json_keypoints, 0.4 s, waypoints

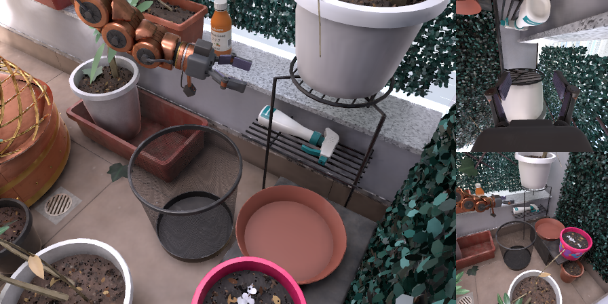R 820 -238 411, 90 -38 -24, 37 93 -7, 78. Camera 651 -895 919, 12 65 -75, 98 -20 -1
{"arm": {"points": [712.5, -193.0, 440.2, 801.8, -283.5, 414.9, 838.1, -192.7, 408.0]}}

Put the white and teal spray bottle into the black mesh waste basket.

{"arm": {"points": [712.8, -192.7, 398.5, 802.1, -283.1, 373.2, 838.3, -192.4, 366.3]}}
